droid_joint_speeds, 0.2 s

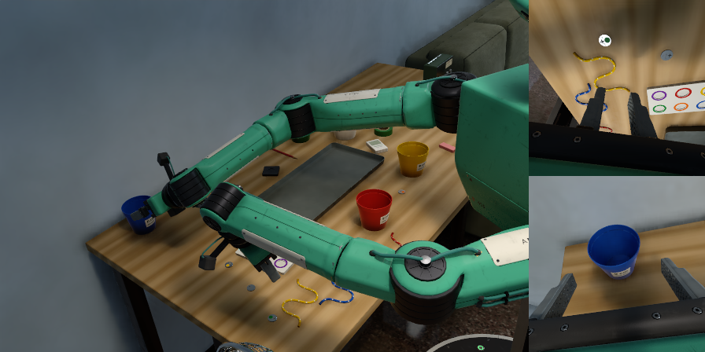R joints 77 46 -81 73 -156 88 93, 777 -534 957, 38 -74 -55, -89 -45 -1, 110. L joints 83 -11 -78 48 -85 103 69, 603 -161 956, -34 -5 -94, 14 -99 0, 30. Torso joints 606. Base. Camera 833 599 1680, -26 -81 -53, -92 37 -11

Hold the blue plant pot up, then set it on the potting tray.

[0.03, 0.07, 0.12, -0.17, 0.36, -0.27, -0.39, 0.00, -0.15, 0.09, -0.06, 0.24, -0.04, -0.12, 0.14, 0.75, 0.000, 0.000, 0.000, 0.00]
